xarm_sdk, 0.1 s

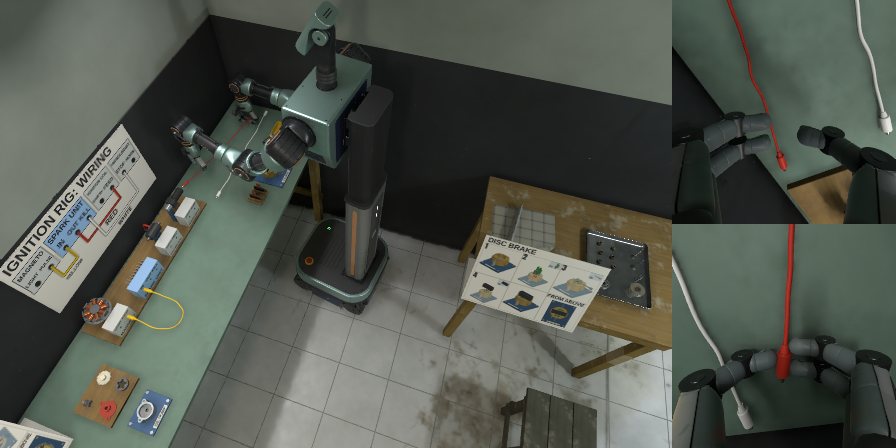R 607 -171 -1, 1 0 -100, 100 3 1, 10, tips 0 -15 129, 12 13 130, -12 13 131. L 605 190 58, 0 0 -100, -93 36 0, 23, tips 0 21 129, 12 -19 131, -12 -19 131. Base. Camera -472 916 1433, 25 -45 -85, -89 -46 -1
right.set_servo_cartesian([606.8, -170.5, -0.7, 179.7, -0.1, 91.7])
right.set_gripper_position(69)
right.move_thumb(0.0, -14.7, 129.4)
right.move_index(11.5, 12.9, 130.3)
right.move_middle(-11.5, 12.6, 130.5)
left.set_servo_cartesian([604.7, 190.1, 58.4, 179.9, 0.0, -111.3])
left.set_gripper_position(155)
left.move_thumb(0.0, 20.8, 129.2)
left.move_index(11.5, -19.3, 130.5)
left.move_middle(-11.5, -19.4, 130.6)
base.move(0.0, 0.0, 0.0)

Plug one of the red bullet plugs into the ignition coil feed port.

right.set_servo_cartesian([607.1, -170.4, -1.4, 179.7, -0.1, 91.7])
right.set_gripper_position(31)
right.move_thumb(0.0, -14.2, 129.4)
right.move_index(11.5, 7.9, 130.3)
right.move_middle(-11.5, 10.6, 130.5)
left.set_servo_cartesian([604.9, 190.1, 58.3, 179.9, 0.0, -111.3])
left.move_thumb(0.0, 20.7, 129.3)
left.move_index(11.5, -19.4, 130.5)
left.move_middle(-11.5, -19.5, 130.5)
